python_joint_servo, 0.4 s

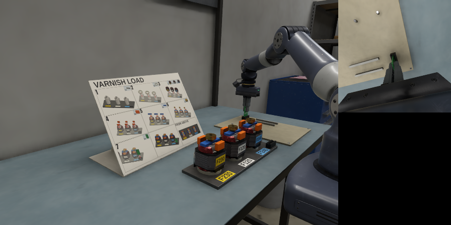R joints 39 68 35 0 78 50, 561 -408 54, -1 1 -100, 100 1 -1, 2. Torso joints 528. Base. Camera 8 691 331, 70 -67 -25, -70 -72 0
arm.servo_j([0.685, 1.182, 0.611, 0.002, 1.357, 0.877])
arm.gripper.move(0.002)
torso.move(0.528)
base.move(0.000, 0.000, 0.000)

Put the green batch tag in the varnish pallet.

arm.servo_j([0.685, 1.143, 0.629, 0.001, 1.378, 0.877])
arm.gripper.move(0.000)
